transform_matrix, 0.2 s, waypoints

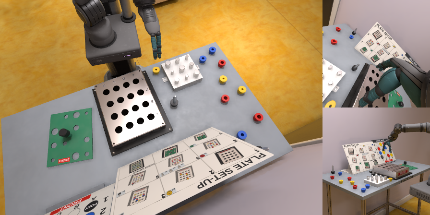R 403 233 242, 0 0 -100, 100 0 0, 81, tips 13 -10 103, 18 89 104, 3 90 105. Base. Camera 798 174 660, -37 7 -93, 22 98 -1
matrix: 0.000 1.000 0.000 0.403 1.000 0.000 0.000 0.233 0.000 0.000 -1.000 0.242; gripper: 0.081; thumb: 0.013 -0.010 0.103; index: 0.018 0.089 0.104; middle: 0.003 0.090 0.105
base: 0.000 0.000 0.000

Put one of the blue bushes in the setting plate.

matrix: 0.000 1.000 0.000 0.403 1.000 0.000 -0.001 0.234 -0.001 0.000 -1.000 0.242
base: -0.030 0.045 0.042
